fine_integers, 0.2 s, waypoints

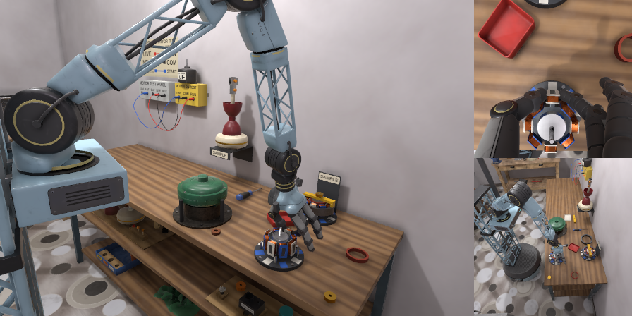R 678 -153 73, 26 5 -96, 22 -97 1, 20, tips 0 -23 175, 30 95 176, 0 20 178, -30 95 176. Base. Camera 13 -741 583, 57 77 -29, 81 -59 3
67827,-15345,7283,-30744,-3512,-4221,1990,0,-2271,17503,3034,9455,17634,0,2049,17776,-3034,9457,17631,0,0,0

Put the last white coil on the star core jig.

67794,-15324,7309,-30742,-3519,-4228,648,0,-2124,17453,3034,9496,17615,0,1804,17677,-3034,9468,17615,4,0,0
